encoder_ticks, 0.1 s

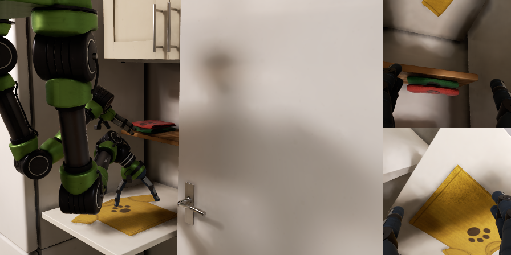R joints -41 7 101 -45 -96 -102, 477 8 986, 13 0 -99, -70 70 -10, 126, tips 0 -75 146, 12 74 147, -12 74 147. L joints -4 11 123 -48 -93 -81, 616 288 1201, 74 10 -67, -14 99 0, 126, tips 0 75 145, 12 -74 147, -12 -74 147. Torso joints 759. Camera -379 -1027 1492, 73 66 -17, 67 -74 2
1576,2128,3192,1531,958,892,126,0,-75,146,12,74,147,-12,74,147,2004,2173,3451,1499,988,1122,126,0,75,145,12,-74,147,-12,-74,147,759

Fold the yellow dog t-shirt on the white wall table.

1576,2128,3194,1531,957,892,126,0,-75,146,12,74,147,-12,74,147,2004,2172,3452,1500,988,1123,126,0,75,145,12,-74,147,-12,-74,147,734
